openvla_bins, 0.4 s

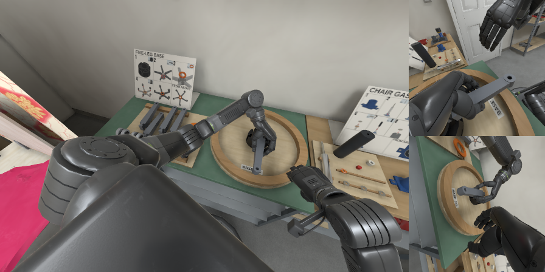R 314 169 475, 41 45 79, -28 -77 58, 42, tips 15 18 124, 21 75 125, 4 75 125, -12 76 122, -27 78 110. L 238 65 623, -19 86 47, -89 -35 28, 25, tips 16 -26 124, 23 -66 125, 5 -66 125, -12 -65 122, -27 -63 110. Base. Head 39 52. Camera 651, -1 -60 -80

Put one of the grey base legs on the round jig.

128 128 128 128 128 128 111 128 128 128 128 128 128 128 128 128 128 128 128 128 128 128 127 131 134 130 126 125 25 129 128 128 128 128 128 128 128 128 128 128 128 128 129 127 128 128 128 128 128
